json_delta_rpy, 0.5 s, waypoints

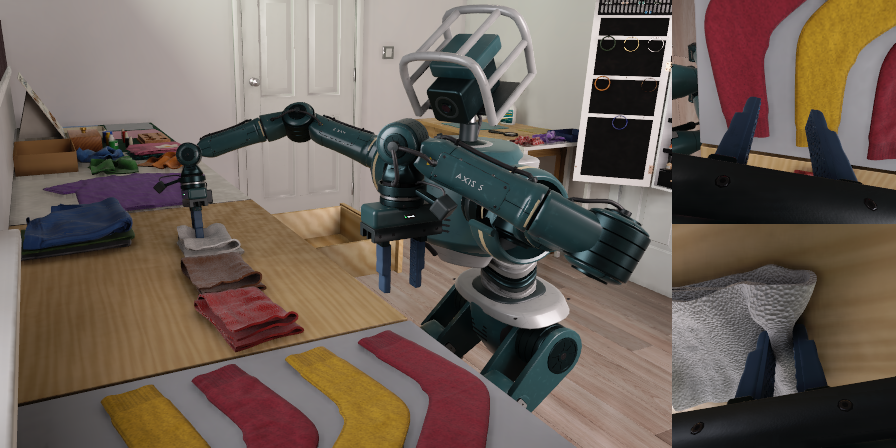R 518 -478 822, -1 24 -97, 2 -97 -24, 16. L 359 328 980, -1 2 -100, 100 0 -1, 41. Base. Camera 777 1071 1337, -37 -88 -30, -92 38 1

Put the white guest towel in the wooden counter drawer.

{"right": {"position": {"x": -0.5, "y": 4.5, "z": -3.3}, "rotation": {"roll": -0.8, "pitch": 0.3, "yaw": 0.0}, "grip": 0.07}, "left": {"position": {"x": 0.8, "y": -0.3, "z": -0.2}}, "base": {"forward": 0.1, "left": 0.0, "turn_left": 0.0}}
